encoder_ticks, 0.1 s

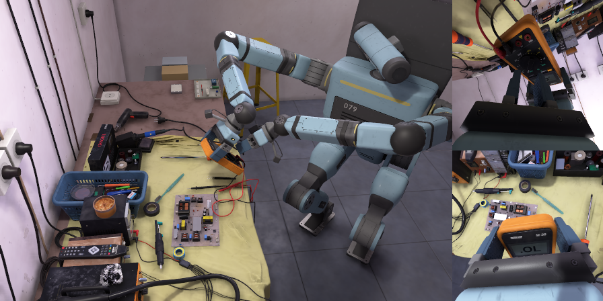R joints 119 45 -120 104 61 -76 -86, 690 -340 229, 61 -36 -71, -51 -86 0, 88. L joints 107 -8 -107 84 -130 41 -139, 593 -279 204, 60 -60 -53, 79 35 50, 26. Torso joints 95. Camera 1472 334 1065, -61 -47 -63, -63 78 2
3401,2562,684,3227,2747,1186,1064,88,3261,1959,834,3003,565,2512,469,26,95

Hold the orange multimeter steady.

3402,2562,686,3227,2751,1185,1062,78,3258,1956,832,2997,563,2509,468,26,95
